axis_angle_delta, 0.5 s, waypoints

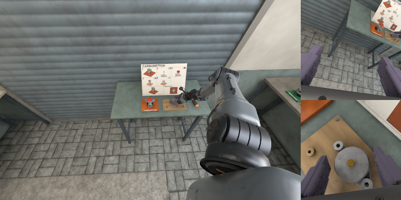R 253 -740 43, 65 -4 -76, -7 -100 0, 72. L 546 244 499, 24 -82 -53, -85 -44 30, 94. Base. Head -65 52. Camera 191 -68 863, 26 -56 -79, -91 -42 0

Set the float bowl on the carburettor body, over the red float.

right position: 0.1 0.0 -0.2; rotation: -0.89 -0.05 -0.46 0.1; gripper: 5.1
base: 0.0 0.0 0.0
head: 0.1 0.0
